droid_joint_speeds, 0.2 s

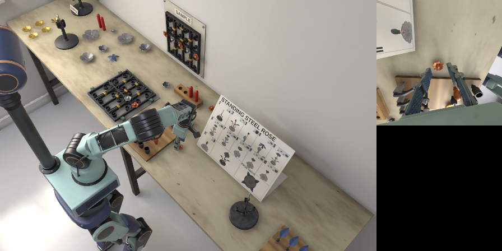R joints 57 48 53 112 -42 48 88, 453 -88 54, -5 14 -99, -94 -35 0, 49. Torso joints 399. Base. Camera -169 -832 1468, 41 45 -80, 73 -68 0

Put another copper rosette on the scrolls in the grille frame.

[-0.08, 0.06, -0.07, -0.03, -0.04, -0.05, 0.04, 0.65, 0.000, 0.000, 0.000, 0.00]
